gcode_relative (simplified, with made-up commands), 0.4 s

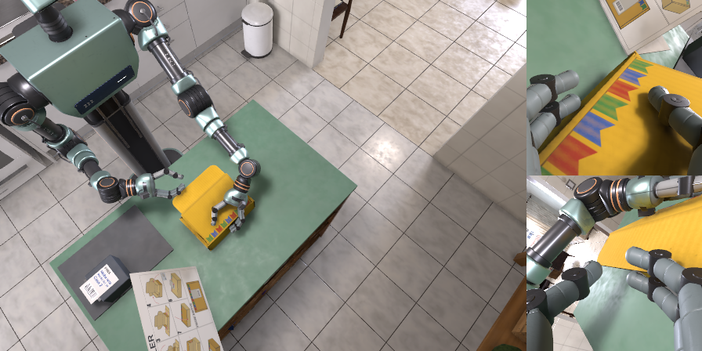R 469 -39 197, 58 79 -19, 46 -51 -73, 20, tips 0 -19 145, 12 18 147, -12 18 146. L 670 -34 94, 19 -85 -49, -73 -46 51, 59, tips 0 39 145, 12 -38 146, -12 -38 147. Base. Camera 1002 -160 1251, -28 30 -91, 74 67 -1

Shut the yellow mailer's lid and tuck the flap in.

T1 G91 G1 X11.7 Y0.1 Z-36.8 A0.9 B-0.3 C-0.5 S20.3
T2 G91 G1 X-1.2 Y-0.1 Z0.6 A-0.1 B0.2 C0.5 S60.2
T2 M100 (thumb) 0.0 0.9 -0.4
